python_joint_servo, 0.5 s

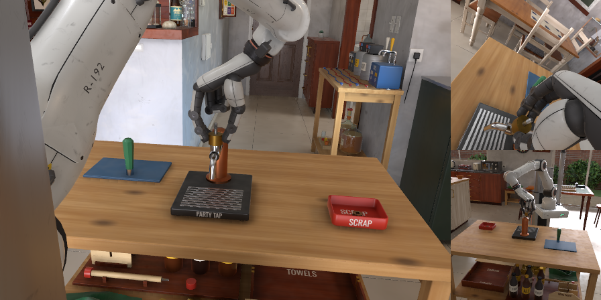R joints 49 35 71 4 103 -141, 539 -363 177, -1 1 -100, 59 81 0, 25, tips 21 43 176, 34 91 178, 9 89 177, -14 57 89, -30 56 80. Torso joints 454. Camera -264 -118 443, 89 -30 -34, -31 -95 3
arm.servo_j([0.857, 0.608, 1.236, 0.061, 1.803, -2.467])
arm.gripper.move(0.025)
arm.move_thumb(0.021, 0.043, 0.176)
arm.move_index(0.034, 0.091, 0.178)
arm.move_middle(0.009, 0.089, 0.177)
arm.move_ring(-0.014, 0.057, 0.089)
arm.move_little(-0.030, 0.056, 0.080)
torso.move(0.454)

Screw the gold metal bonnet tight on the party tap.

arm.servo_j([0.847, 0.267, 1.733, 0.433, 0.976, -1.561])
arm.gripper.move(0.010)
arm.move_thumb(0.024, 0.070, 0.167)
arm.move_index(0.032, 0.077, 0.173)
arm.move_middle(0.008, 0.075, 0.171)
arm.move_ring(-0.014, 0.059, 0.081)
arm.move_little(-0.030, 0.058, 0.074)
